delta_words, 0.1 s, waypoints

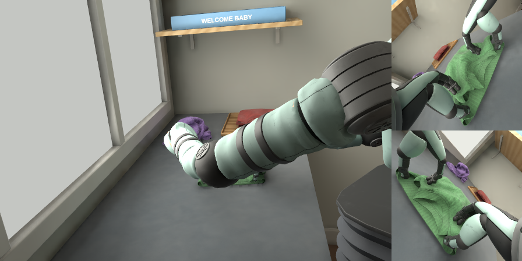R 133 487 975, -2 99 12, -15 -12 98, 37, tips 12 15 104, 18 64 105, 3 65 106. L -5 486 985, 6 99 11, -44 12 -89, 37, tips 13 -15 105, 18 -64 105, 3 -64 105. Base. Camera 1290, -3 32 95, 100 9 0

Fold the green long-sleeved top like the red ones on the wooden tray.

R down 4 away 1 tipaway 0 close 1t500500500i500500500 L right 1 down 4 away 1 open 1t500500500i500500500m500500500 B500500500
